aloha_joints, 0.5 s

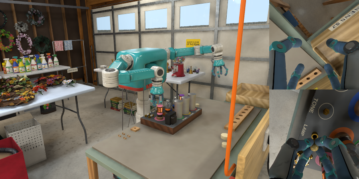R joints 49 74 -48 132 -97 92 -89, 339 -299 108, 1 0 -100, 91 -41 1, 10, tips 0 -11 123, 11 0 123, 0 12 123, -12 0 122. L joints 77 65 -61 94 -98 97 140, 523 340 208, 14 14 -98, -10 99 13, 63, tips 0 38 123, 38 0 123, 0 -38 123, -39 0 123. Torso joints 429. Base. Camera 995 -1297 546, -62 74 -27, 77 63 -4
[1.341, 1.138, -1.056, 1.649, -1.707, 1.690, 2.440, 0.50, 0.000, 0.038, 0.123, 0.038, 0.000, 0.123, 0.000, -0.038, 0.123, -0.039, 0.000, 0.123, 0.859, 1.289, -0.846, 2.304, -1.699, 1.601, -1.551, 0.08, 0.000, -0.011, 0.123, 0.011, 0.000, 0.123, 0.000, 0.012, 0.123, -0.012, 0.000, 0.122, 0.429, 0.000, 0.000, 0.000]

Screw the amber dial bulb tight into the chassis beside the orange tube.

[1.341, 1.137, -1.056, 1.649, -1.707, 1.690, 2.440, 0.51, 0.000, 0.038, 0.123, 0.038, 0.000, 0.123, 0.000, -0.039, 0.123, -0.038, 0.000, 0.123, 0.848, 1.278, -0.857, 2.299, -1.720, 1.593, -1.552, 0.00, 0.000, -0.002, 0.118, -0.001, 0.000, 0.116, 0.000, -0.002, 0.116, 0.000, 0.000, 0.116, 0.429, 0.000, 0.000, 0.000]
